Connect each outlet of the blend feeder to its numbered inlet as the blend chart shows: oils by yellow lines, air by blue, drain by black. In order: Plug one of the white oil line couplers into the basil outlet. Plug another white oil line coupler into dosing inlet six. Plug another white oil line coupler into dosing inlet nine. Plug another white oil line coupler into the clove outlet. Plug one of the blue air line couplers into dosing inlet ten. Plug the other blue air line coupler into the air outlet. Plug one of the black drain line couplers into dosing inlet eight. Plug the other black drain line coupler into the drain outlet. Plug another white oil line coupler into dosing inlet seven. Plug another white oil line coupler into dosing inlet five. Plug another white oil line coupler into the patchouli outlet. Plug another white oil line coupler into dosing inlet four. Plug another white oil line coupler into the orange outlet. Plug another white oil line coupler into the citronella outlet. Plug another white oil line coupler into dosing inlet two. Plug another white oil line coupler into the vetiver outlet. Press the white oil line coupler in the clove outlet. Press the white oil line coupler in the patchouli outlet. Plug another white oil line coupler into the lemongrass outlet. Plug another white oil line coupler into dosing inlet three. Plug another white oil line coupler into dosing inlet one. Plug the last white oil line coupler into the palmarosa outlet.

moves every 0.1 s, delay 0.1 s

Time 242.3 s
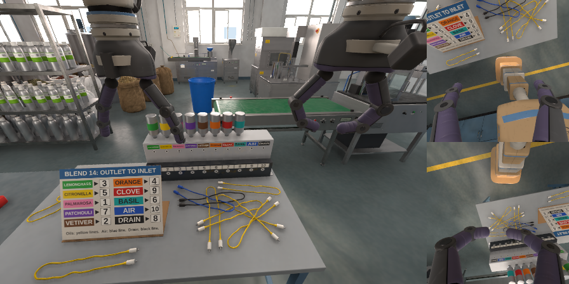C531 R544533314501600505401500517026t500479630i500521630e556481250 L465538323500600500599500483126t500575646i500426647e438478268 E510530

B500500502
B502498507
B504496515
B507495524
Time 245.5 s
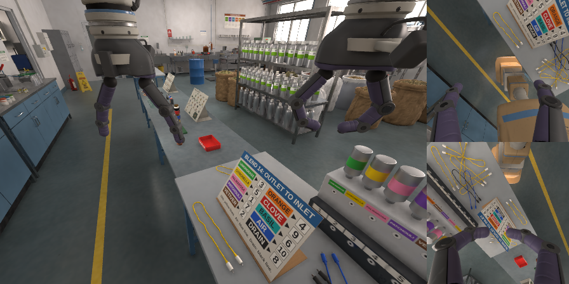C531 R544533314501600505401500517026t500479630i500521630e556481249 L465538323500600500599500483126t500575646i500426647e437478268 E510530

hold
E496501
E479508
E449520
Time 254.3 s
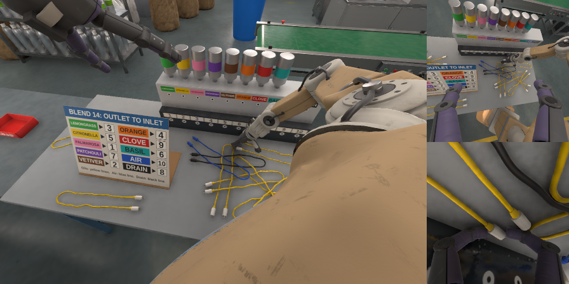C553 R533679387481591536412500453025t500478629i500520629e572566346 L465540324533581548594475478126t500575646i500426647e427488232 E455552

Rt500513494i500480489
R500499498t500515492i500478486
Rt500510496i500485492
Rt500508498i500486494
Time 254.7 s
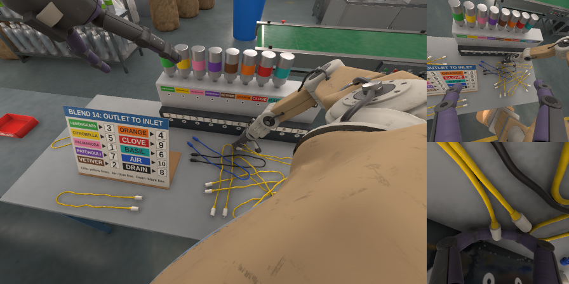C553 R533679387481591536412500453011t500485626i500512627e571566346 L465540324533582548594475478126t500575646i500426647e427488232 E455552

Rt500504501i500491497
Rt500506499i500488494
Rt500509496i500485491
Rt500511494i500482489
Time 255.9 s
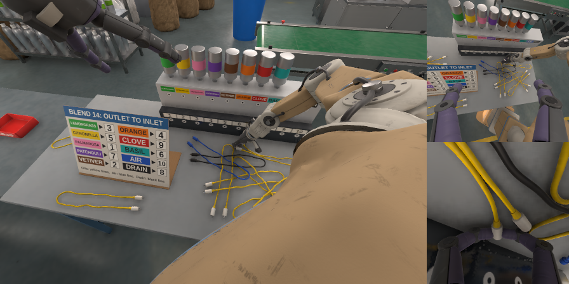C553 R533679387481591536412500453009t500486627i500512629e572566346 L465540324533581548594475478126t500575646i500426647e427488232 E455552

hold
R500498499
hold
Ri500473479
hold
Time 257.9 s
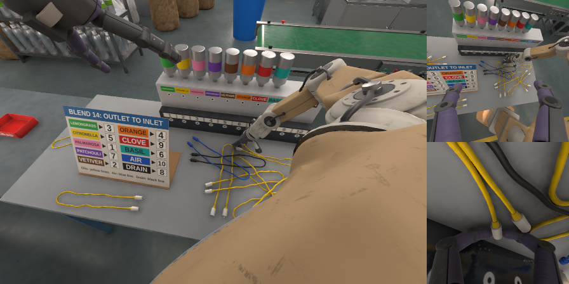C553 R533679386481591536412500453014t500483627i500514629e572566346 L465540323533581548594475478126t500575646i500426647e427488232 E455552

Rt500513494i500481489
Rt500514492i500479487
Rt500515491i500477484
Rt500516491i500474482
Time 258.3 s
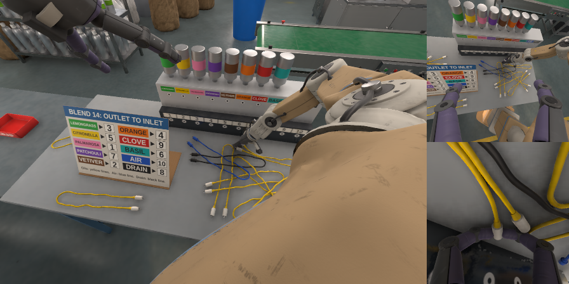C553 R534679385481591536412500453010t500487627i500513629e573566346 L465540324533581548594475478126t500575646i500426647e427488232 E455552

hold
Rt500516490i500473481
R500500498
R500487498500501500500
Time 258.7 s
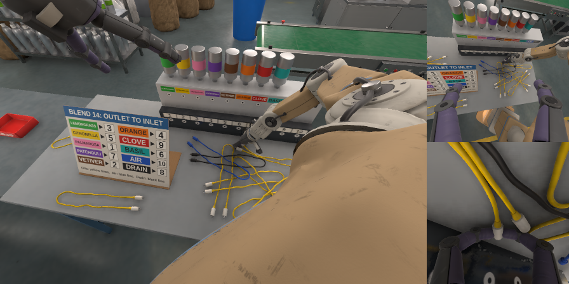C553 R534679386481591536412500453009t500487627i500513629e573566346 L465540324533581548594475478126t500575646i500426647e427488232 E455552

R501464497500503500500
R506446498500508500500
R513441496500514500500
R521444494500518500500
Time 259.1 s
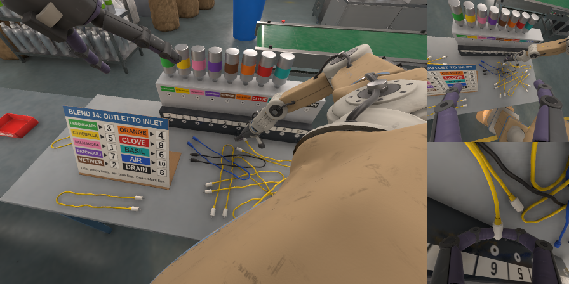C553 R535664385484591537408500460009t500487628i500513629e579558345 L465540323533582548594475478126t500575646i500426647e427488232 E455552

R529448493500519500500
R534452493499519500500
R536453493499519500500
R536458498499521499500
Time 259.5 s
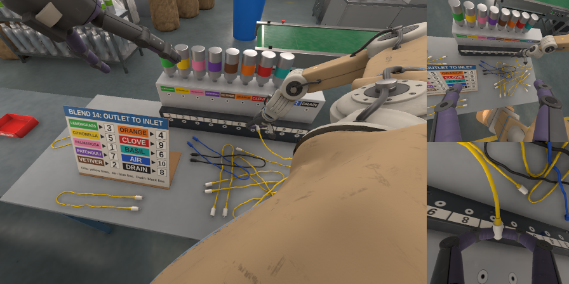C553 R548643382494591540401499486009t500487628i500513629e592545340 L465540324533582548594475478126t500575646i500426647e427488232 E455552

R538465507499524499500
R533480521499522500500
R523501537500515500500
R512510536500507499500t500515490i500475482
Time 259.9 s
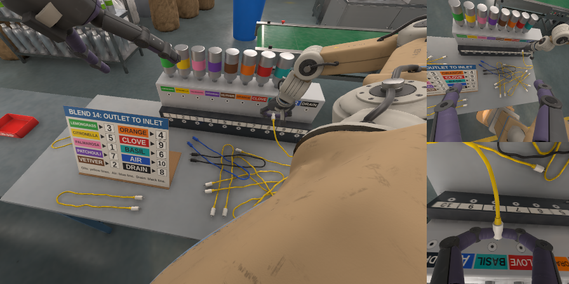C553 R562632388505592539401499516009t500487628i500513629e598539335 L465540324533581548594475478126t500575646i500426647e427488232 E455552

R505507520500503499500t500516490
Ri500474480
Rt500515490i500475482
Rt500512493i500480487
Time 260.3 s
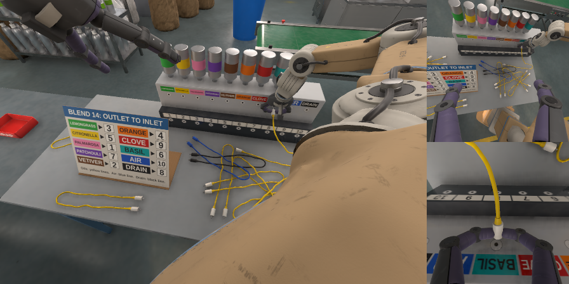C553 R564635396508592539402500520009t500487628i500513629e594541338 L465540323533582548594475478126t500575646i500426647e427488231 E455552

Rt500508496i500485491
Rt500507497i500487493
hold
hold
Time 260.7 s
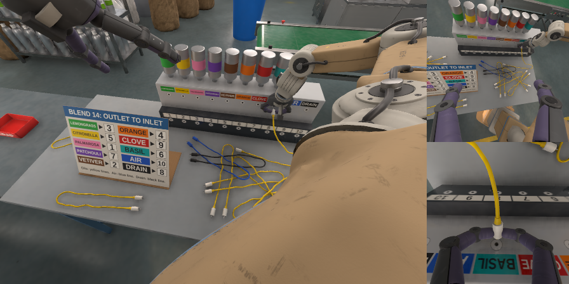C553 R564635396508592539402500520009t500487629i500513630e594541338 L465540324533582548594475478126t500575646i500426647e427488232 E455552

hold
hold
hold
R501497500496500501500
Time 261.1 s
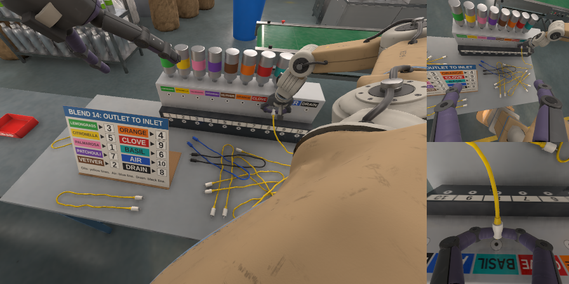C553 R564635396508592539402500520009t500486629i500513630e594541338 L465540323533581548594475478126t500575646i500426647e427488232 E455552

R502496502491501502500
R502495504488501502500
R502496504488501501500
R501496505492501501500t500509495i500486491
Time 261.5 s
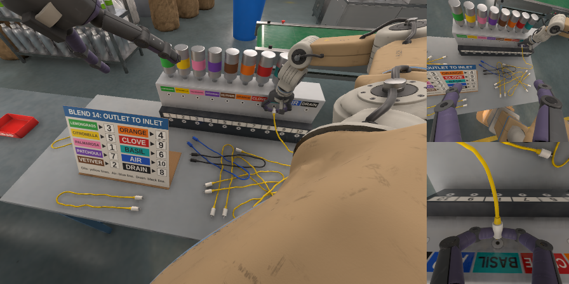C553 R565635397506596527402500521009t500486629i500513630e592542340 L465540324533581548594475478126t500575646i500426647e427488232 E455552

R501497505t500508496i500488493
R501497504500500500500
R501498503
R501498504t500508495i500486491
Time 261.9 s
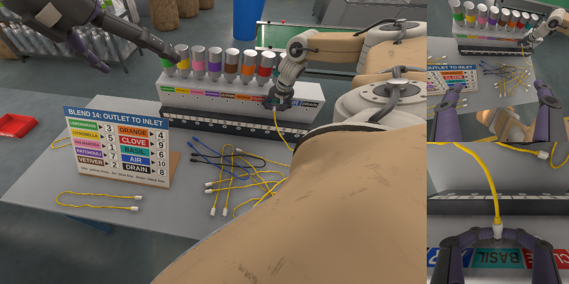C553 R566634399505597522402501521009t500487629i500513630e589544343 L465540323533581548594475478126t500575646i500426647e427488232 E455552

R501498505t500510494i500483490
R501499505t500512492i500480487
R501499506t500514492i500478485
R501498506t500515490i500476482
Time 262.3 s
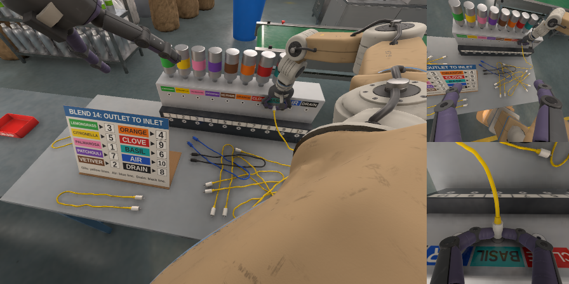C553 R566634401506597522402501521009t500487628i500513630e587544344 L465540324533581548594475478126t500575646i500426647e427488233 E455552

Rt500517489i500474480
R501498505
hold
hold
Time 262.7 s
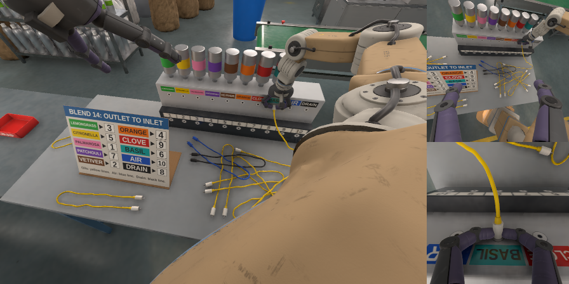C553 R566635402506597522402501521009t500487628i500513629e587545344 L465540324533582548594475478126t500575646i500426647e427488233 E455552

hold
R500498499500500500500
hold
hold
R500498499
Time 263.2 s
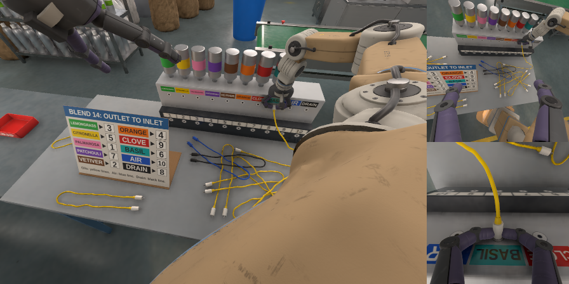C553 R566634402506597522402501521009t500487628i500513629e587544344 L465540324533582548594475478126t500575646i500426647e427488232 E455552

R500498498
hold
hold
hold
hold
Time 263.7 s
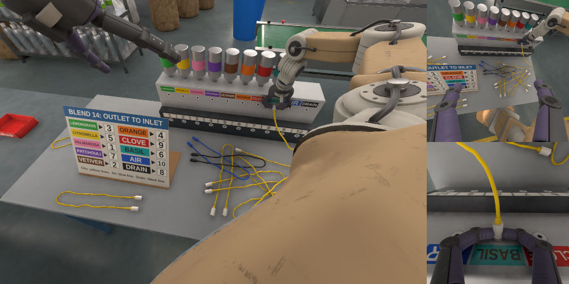C553 R566634401506597522402501521009t500487628i500513629e587544343 L465540323533581548594475478126t500575646i500426647e427488232 E455552

Rt500509495i500485491
Rt500500499i500499500
Rt500498500i500502500
Rt500497500i500502500
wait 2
R500499496
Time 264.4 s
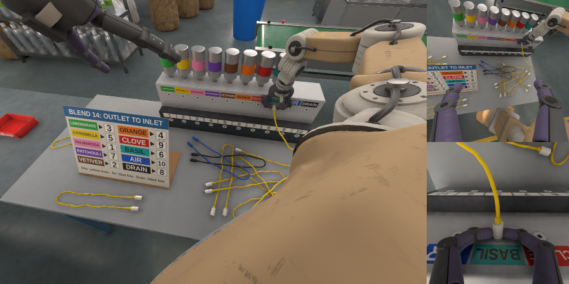C553 R566634401505597522402501521014t500484628i500515630e587544343 L465540323533581548594475478126t500575646i500426647e427488232 E455552

R499500493
R498500492t500505502i500501501
R499499494
Rt500502500i500496499
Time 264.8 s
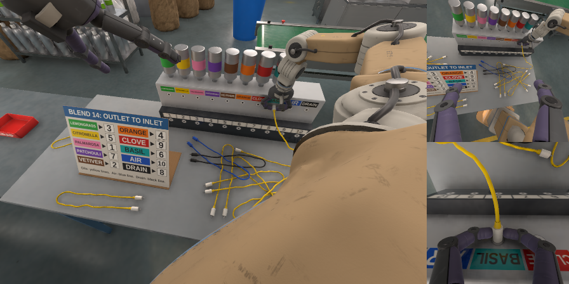C553 R566635400506597522402501521014t500485630i500516630e588544343 L465540323533582548594475478126t500575646i500426647e427488232 E455552

Rt500508494i500484491
Rt500514489i500474482
R499498498t500517488i500473480
Rt500518488i500473481
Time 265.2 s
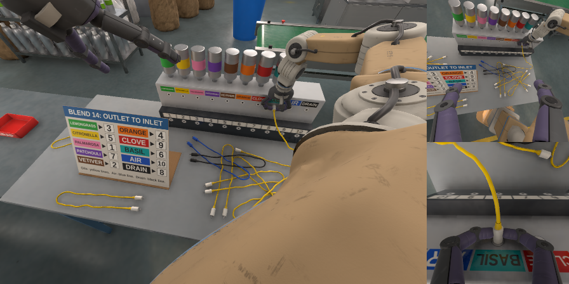C553 R566635399506597522402501521009t500487629i500513629e588544343 L465540323533582548594475478126t500575646i500426647e427488231 E455552

hold
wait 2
R499497496
R499497496500499500500
R500497498
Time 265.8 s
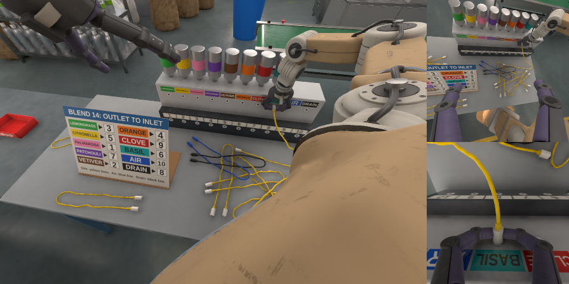C553 R565635399506597522402501521009t500487629i500513629e588544342 L465540323533582548594475478126t500575646i500426647e426488231 E455552

R500497501500499500500
R500497503
R501497505
R501497507
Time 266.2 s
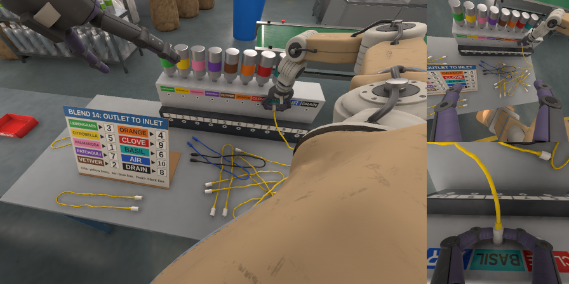C553 R566635400505598521402501519008t500487629i500513629e587544343 L465539323533581548594475478126t500575646i500426647e426488232 E455552

R501498508
R501497508
hold
R501497504
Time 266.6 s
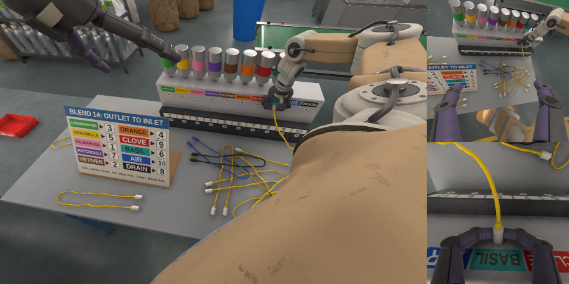C553 R566635401505598521402501519008t500488629i500513629e587545345 L465540324533581548594475478126t500575646i500426647e427488234 E455552

R500497500
R500497500
R500497500
hold
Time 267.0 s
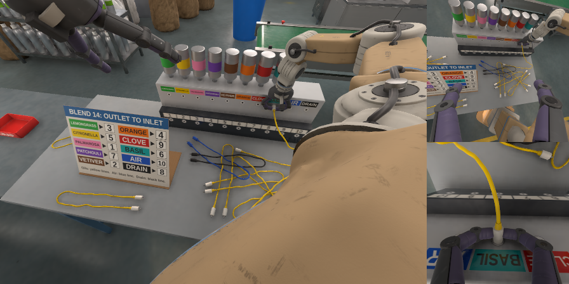C553 R566635400505598521402501519008t500488628i500513629e587544344 L465540324533582548594475478126t500575646i500426647e427489233 E455552

hold
hold
R499497499
R499497498
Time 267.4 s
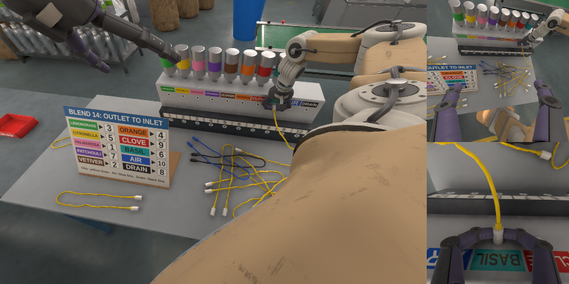C553 R566635400505598521402501519008t500488629i500513629e588544343 L465540324533581548594475478126t500575646i500426647e427488232 E455552

R500497501
R500497503
R501497506
R501497508
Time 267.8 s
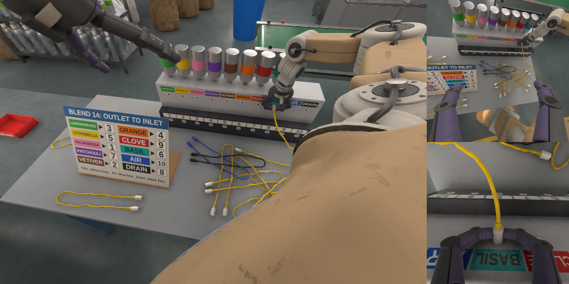C553 R566635400505598521402501519008t500488629i500513629e587544344 L465540324533581548594475478126t500575646i500426647e427488232 E455552

R501497509
R502497511
R502497511
hold
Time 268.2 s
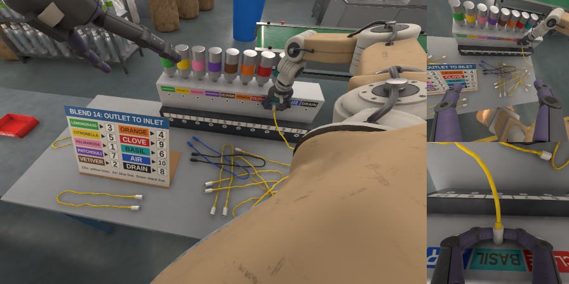C553 R566635402505598521402501519008t500488628i500513629e586545346 L465540324533581548594475478126t500575646i500426647e427489234 E455552

R501497507502501501500
R500497503
R500497502
hold
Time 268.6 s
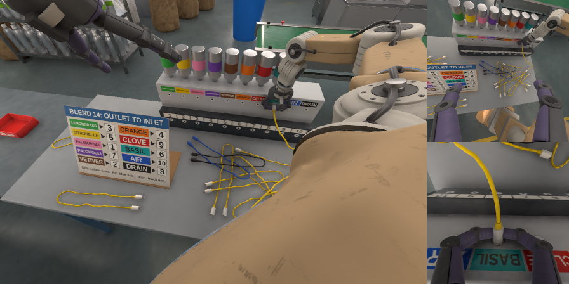C553 R566635401505597522402501519008t500488628i500513629e587545344 L465540324533581548594475478126t500575646i500426647e427489233 E455552

hold
hold
R500497501501500500500
R500497499
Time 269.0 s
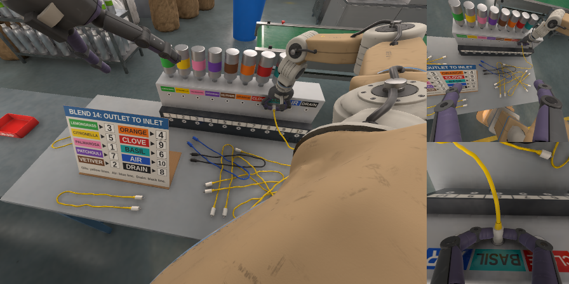C553 R566635401505597522402501519008t500488629i500513629e588544344 L465540324533581548594475478126t500575646i500426647e427488233 E455552

R499497498
R499497497
R499497496
hold
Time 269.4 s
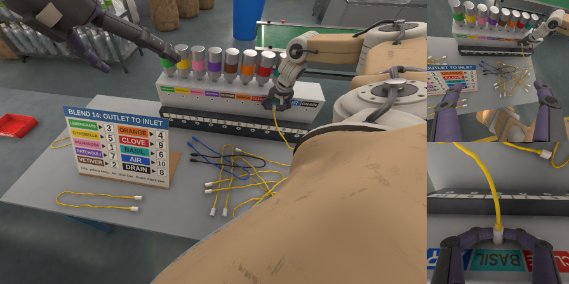C553 R565635400505597523402500519008t500488629i500513629e588544342 L465540324533582548594475478126t500575646i500426647e427488232 E455552

hold
hold
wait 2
R500498498
hold
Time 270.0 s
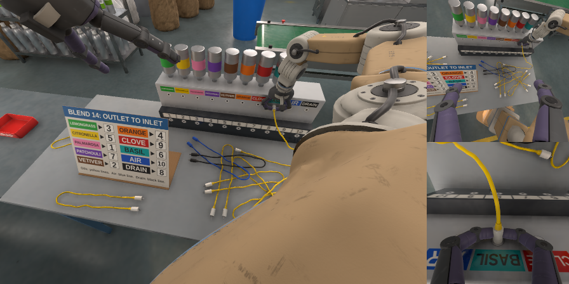C553 R565635399505597523402500519008t500488629i500513629e588544342 L465540323533582548594475478126t500575646i500426647e426488231 E455552

hold
hold
R500498498
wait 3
Rt500513492i500480488
Rt500504498i500493497
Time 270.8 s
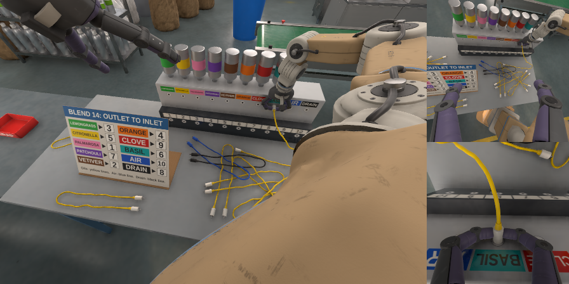C553 R566635400505597523402500519008t500488629i500513629e588544342 L465540323533581548594475478126t500575646i500426647e426488231 E455552

Rt500499500i500501500
Rt500497500i500503500
Rt500495500i500504500
Rt500492501i500507500
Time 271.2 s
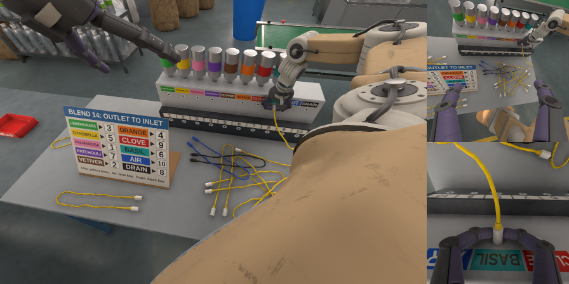C553 R566635400505597523402500519013t500485629i500515630e589544342 L465540323533581548594475478126t500575646i500426647e427488232 E455552

hold
Rt500497501i500504501
hold
Rt500501500
